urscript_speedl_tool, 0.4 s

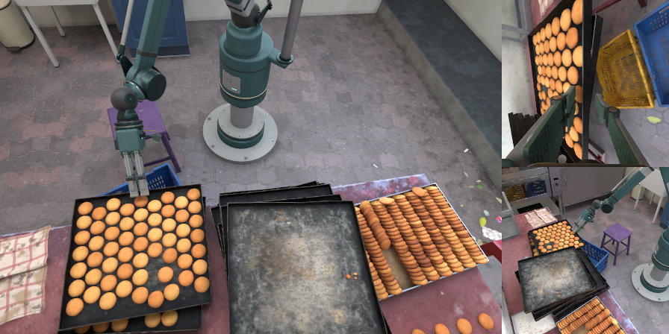R -322 937 461, 13 71 -70, -12 71 70, 45. Camera 991, 6 86 51, 100 -7 0

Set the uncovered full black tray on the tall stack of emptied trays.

speedl(in_tool([0.000, 0.000, 0.001, 0.00, 0.00, 0.00]), a=5)
rq_move(240)
